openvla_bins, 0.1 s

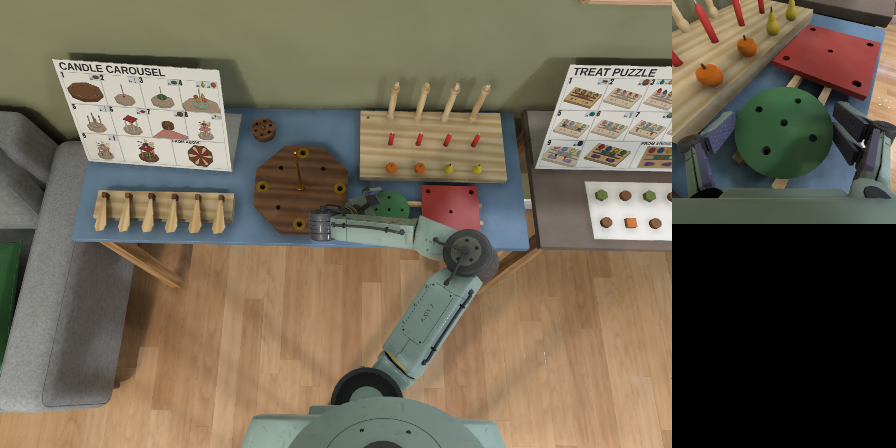R 148 -42 1296, 72 -18 67, 47 83 -29, 112. Base. Camera 1236, 0 -33 -94

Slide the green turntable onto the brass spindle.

128 127 125 128 128 128 216 128 128 128
